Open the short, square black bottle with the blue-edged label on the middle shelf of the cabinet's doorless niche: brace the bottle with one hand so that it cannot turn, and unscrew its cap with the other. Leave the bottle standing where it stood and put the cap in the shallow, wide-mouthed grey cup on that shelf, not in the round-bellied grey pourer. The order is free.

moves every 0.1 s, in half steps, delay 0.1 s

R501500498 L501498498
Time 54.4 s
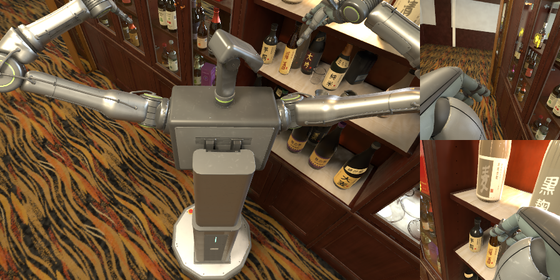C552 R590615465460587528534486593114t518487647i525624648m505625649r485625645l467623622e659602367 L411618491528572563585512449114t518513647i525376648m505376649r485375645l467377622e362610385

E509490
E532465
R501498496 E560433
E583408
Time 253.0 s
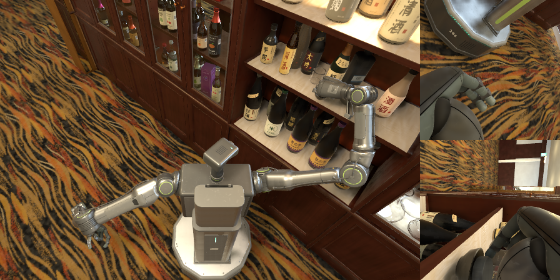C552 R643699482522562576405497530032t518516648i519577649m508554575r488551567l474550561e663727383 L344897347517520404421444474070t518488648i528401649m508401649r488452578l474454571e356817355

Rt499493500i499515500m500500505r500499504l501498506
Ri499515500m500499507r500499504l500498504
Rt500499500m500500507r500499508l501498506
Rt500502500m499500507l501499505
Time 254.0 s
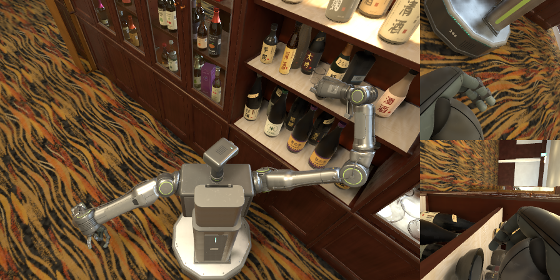C552 R643699482522562576405497530042t518513648i518594649m507552588r488548578l474547571e663727383 L344897347517520404421444474070t518488648i528401649m508401649r488452578l474454571e356817355

R503472497l501500500
R506454492503500497500
R507444478506502495500t500501500
R502452445509500492500
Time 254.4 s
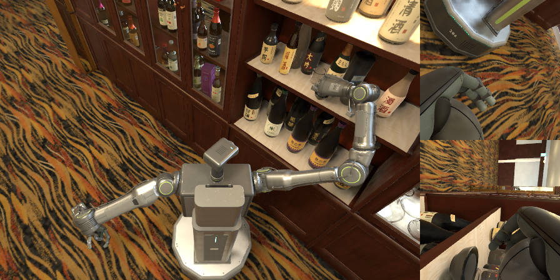C552 R643695481522562576405497530039t518516648i518594649m507552588r488548579l475547571e659722382 L344897347517520404421444474070t518488648i528401649m508401649r488452578l474454571e356817355

R494468415509498492500
R487484391510496494500
R483494387509496495500
R481500394506498495500
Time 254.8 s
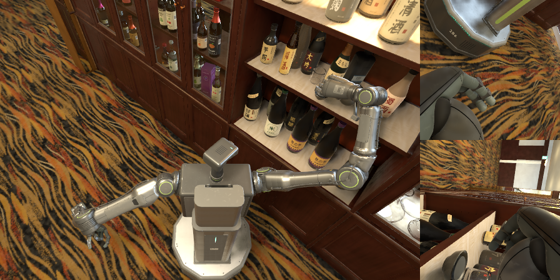C552 R642688466524555580404500529039t518516648i518594649m507552588r488548579l475547571e658726373 L344897347517520404421444474070t518488648i528401649m508401649r488452578l474454571e356817355

R480502405504498496500
R478500421502502496500
R480496438500504494500
R487496461
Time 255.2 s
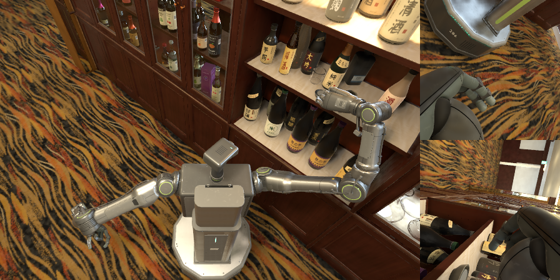C552 R638688451525552582404501528039t518516648i518594649m507552588r488548579l475547571e659730368 L344897347517520404421444474070t518488648i528401649m508401649r488452578l474454571e356817355

R494498484
hold
hold
hold
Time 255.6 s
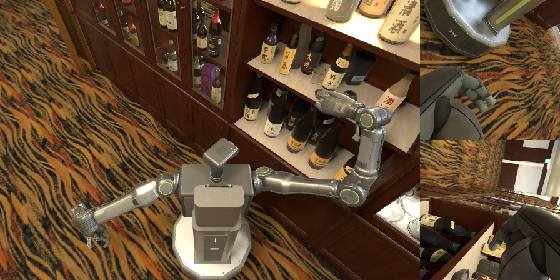C552 R637687446527552581405503530039t518516648i518594649m507552588r488548579l475547571e657730364 L344897347517520404421444474070t518488648i528401649m508401649r488452578l474454571e356817355

hold
hold
R503500503
hold
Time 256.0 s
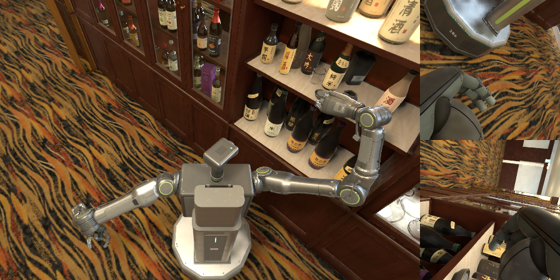C552 R637687446527552581405503530039t518516648i518594649m507552588r488548579l475547571e657730364 L344897347517520404421444474070t518488648i528401649m508401649r488452578l474454571e356817355

hold
hold
hold
hold
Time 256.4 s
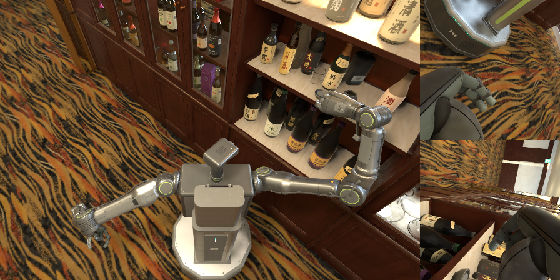C552 R637687446527552581405503530039t518516648i518594649m507552588r488548579l475547571e657729364 L344897347517520404421444474070t518488648i528401649m508401649r488452578l474454571e356817355

done
